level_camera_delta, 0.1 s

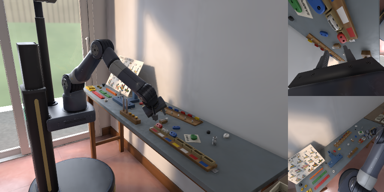R 90 476 1073, 33 75 57, -84 51 -18, 48. Base. Camera 570, 1 32 95, 100 -2 0

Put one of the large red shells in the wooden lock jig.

R501500502499528526500 B500500500
